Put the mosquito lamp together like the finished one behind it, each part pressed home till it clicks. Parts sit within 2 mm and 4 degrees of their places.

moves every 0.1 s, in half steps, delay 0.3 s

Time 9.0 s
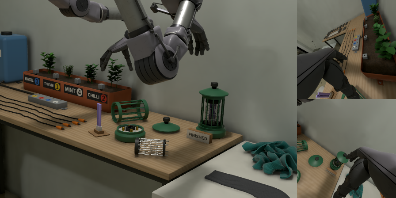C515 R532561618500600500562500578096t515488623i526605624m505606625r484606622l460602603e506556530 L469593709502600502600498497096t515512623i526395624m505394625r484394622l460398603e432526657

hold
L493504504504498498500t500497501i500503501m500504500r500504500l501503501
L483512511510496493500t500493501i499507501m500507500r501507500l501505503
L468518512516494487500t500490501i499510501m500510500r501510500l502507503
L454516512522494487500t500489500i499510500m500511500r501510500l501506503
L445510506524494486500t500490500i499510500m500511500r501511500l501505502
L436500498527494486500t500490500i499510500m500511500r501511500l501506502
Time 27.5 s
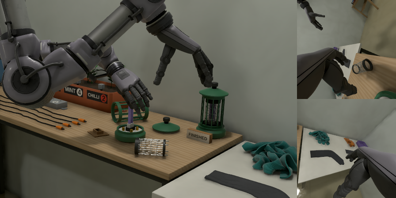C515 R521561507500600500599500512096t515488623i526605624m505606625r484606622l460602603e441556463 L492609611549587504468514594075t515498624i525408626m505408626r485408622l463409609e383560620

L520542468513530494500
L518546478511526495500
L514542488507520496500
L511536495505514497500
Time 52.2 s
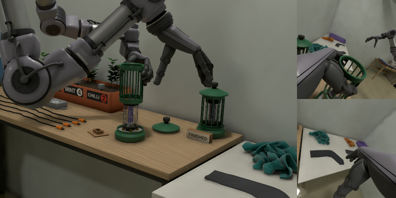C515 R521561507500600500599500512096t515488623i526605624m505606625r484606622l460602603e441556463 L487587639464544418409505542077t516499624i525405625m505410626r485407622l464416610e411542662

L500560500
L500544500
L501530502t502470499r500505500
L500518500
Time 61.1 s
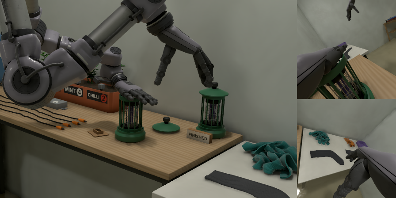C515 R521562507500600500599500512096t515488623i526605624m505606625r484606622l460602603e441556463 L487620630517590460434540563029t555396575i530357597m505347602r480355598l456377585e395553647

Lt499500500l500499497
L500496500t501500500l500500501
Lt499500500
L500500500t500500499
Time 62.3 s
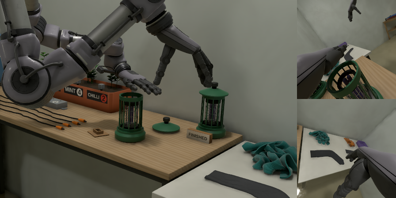C515 R521561507500600500599500512096t515488623i526605624m505606625r484606622l460602603e441556463 L492610634518592466435538566029t555396574i530357597m505347602r480355598l456378585e394549652

L557506550532506488500
L553508552533508490500t501500500
L549512561535508489500l500500499
L536518567532506488500l500499498
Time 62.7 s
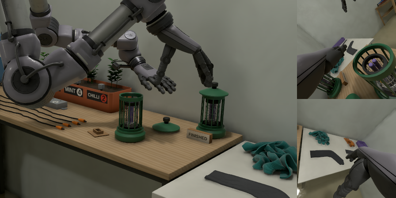C515 R521561507500600500599500512096t515488623i526605624m505606625r484606622l460602603e441556463 L507609646525596486442526577029t555396574i530357597m505347602r480355598l456377584e407551651

L523534560530506489500l500500499
L516552541527506491500l500500501
L513558522521504494500
L509548509514502497500
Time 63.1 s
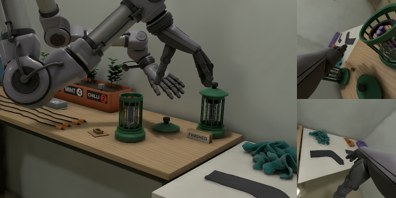C515 R521561507500600500599500512096t515488623i526605624m505606625r484606622l460602603e441556463 L516613661532594508448511585029t556396574i530357597m505347602r480355598l456377584e418551649

L504530504508502498500l500500499
L503512501l500499498
Ll500500499
Ll500500501
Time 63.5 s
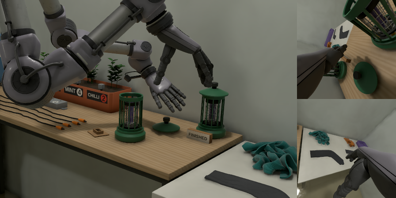C515 R521561507500600500599500512096t515488623i526605624m505606625r484606622l460602603e441556463 L519624665536591520451501587029t556396574i530357597m505347602r480355598l456378585e424552645

hold
Lt503502501i500502502
Lt518519511i499510510m500506506r500502502
Lt521547530i498519518m500518515r501511510l501503504
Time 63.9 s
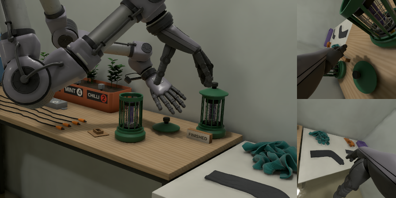C515 R521561507500600500599500512096t515488623i526605624m505606625r484606622l460602603e441556463 L519625666537591520452500588029t556396574i530357597m505347602r480355598l456377584e425552644

Lt500576544i497527521m500534520r502522517l502510510
Lt457590540i497526517m500536517r503525517l503513512
Lt441573521i498520511r502524513l503513511
Lt457544504m500514503r502518508l502509507
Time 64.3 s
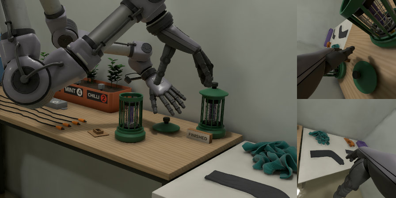C515 R521561507500600500599500512096t515488623i526605624m505606625r484606622l460602603e441556463 L519625666537591520452500588046t576425593i529370610m505359613r481362604l456379587e425552644

hold
Lt491506498l501504503
Ll501503502
Lt496500500
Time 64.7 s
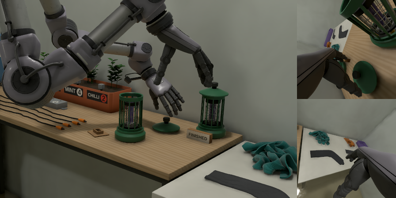C515 R521561507500600500599500512096t515488623i526605624m505606625r484606622l460602603e441556463 L519625666537591520452500588096t522509624i526394624m505391626r484391621l459394601e425552644

hold
L501510502t500497501i499507501m500504500r500503500l501502501
L504530504t500494501i499510501m500507499r501507500l501505503
L506542504t500491501i499512501m500510500r501509500l501507504
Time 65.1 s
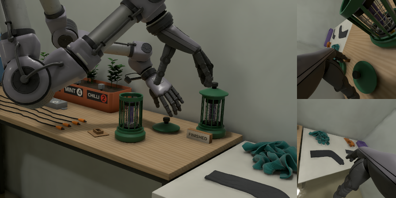C515 R521561507500600500599500512096t515488623i526605624m505606625r484606622l460602603e441556463 L519625666537591520452500588096t515512623i526395624m505393626r484394622l460398603e425552644

L505542502502500499500t500490501i499510500m500510500r501510500l501507503
L503532501t500490500i499510500m500511500r501510500l501507503
L501522502t500489500i499511500m500511500r501511500l501506502
L501514502t500489500i499511500m500511500r501511500l501506501
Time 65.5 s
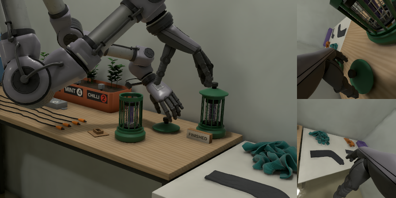C515 R521561507500600500599500512096t515488623i526605624m505606625r484606622l460602603e441556463 L520631666537591520452500588085t515504624i525406626m505402625r485402622l462404606e430551643

Lt500489500i499511500m500511500r501511500l502508501
Lt500489500i500505500m500511500r501511500l502508499
Lt500490500i500505500m500507500r501506500l501505498
Lt500497500i500503500m500505500r500505500
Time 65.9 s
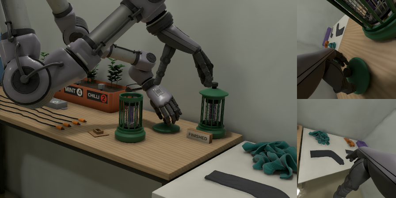C515 R521561507500600500599500512096t515488623i526605624m505606625r484606622l460602603e441556463 L521636667537590521452500588058t515491625i523420626m505416625r486416622l464416610e435550642

Lt500497500m500504500r500504500l500500499
Li500502500m500501500l501503500
Lt499500500m500501500l500502500
Lt500497500i500504500m500504500r500504500l501505500
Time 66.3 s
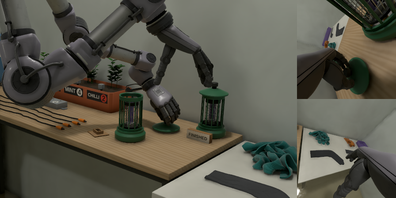C515 R521561507500600500599500512096t515488623i526605624m505606625r484606622l460602603e441556463 L521636667537590521452500588041t515482625i523426626m505425625r487424622l466423609e435550642

Lt500495500i499505500m500505500r501506500l501505500
Lt500494500i499505500m500505500r501506500l501505500
Lt500495500i499506500m500505500r501506500l501505500
Lt500495500i499506500m500505500r501506500l501505500
Lt500499500i499506500m500505500r501506499l501505500
